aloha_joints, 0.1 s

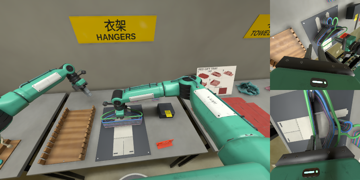R joints 80 11 -103 92 79 -75 -6, 525 48 128, 1 0 -100, 100 0 1, 6. L joints 74 43 -75 70 107 -91 -5, 667 273 236, -23 -44 -87, -46 -74 49, 21. Torso joints 755. Base. Camera 140 -7 743, 73 -8 -68, -11 -99 0
[1.288, 0.743, -1.301, 1.224, 1.861, -1.581, -0.093, 0.19, 1.399, 0.191, -1.799, 1.611, 1.373, -1.317, -0.104, 0.05, 0.755, 0.000, 0.000, 0.000]

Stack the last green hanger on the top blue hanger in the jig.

[1.290, 0.743, -1.319, 1.243, 1.842, -1.549, -0.043, 0.17, 1.393, 0.176, -1.830, 1.587, 1.372, -1.294, -0.106, 0.00, 0.755, 0.000, 0.000, 0.000]
